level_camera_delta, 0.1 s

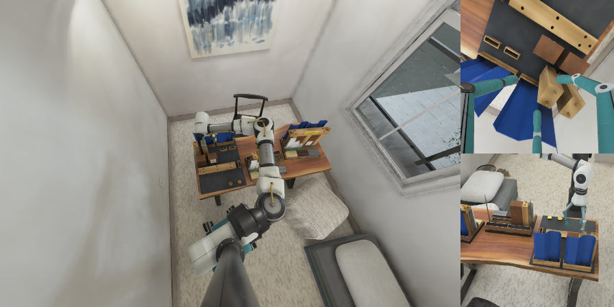R -174 1012 616, -2 99 11, -98 1 -20, 78, tips 0 -46 200, 40 22 200, -40 23 200. Base. Camera 2013, 0 89 45, 100 0 0

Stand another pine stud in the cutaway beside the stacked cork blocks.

R470517510502500501499t500500500i500500500m500500500 B500500500
